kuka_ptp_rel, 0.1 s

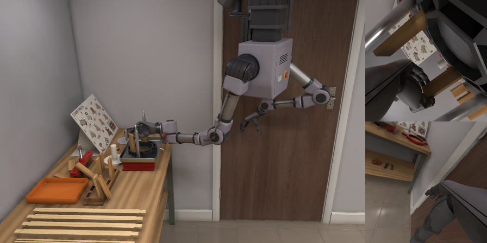R joints -57 12 136 10 -46 8, 162 -270 31, -9 14 -99, 100 2 -9, 96, tips 15 -12 123, 26 105 124, 5 106 125, -16 106 122, -40 102 103. L joints 12 -1 68 -100 -48 14, 574 387 159, 10 99 -1, -99 10 0, 31, tips 15 -22 124, 22 -67 125, 5 -67 125, -12 -43 56, -28 -40 51. Torso joints 671. Base. Camera -507 1480 815, 53 -77 -36, -83 -56 -3

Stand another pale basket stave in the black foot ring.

L: GRIP(31.5)
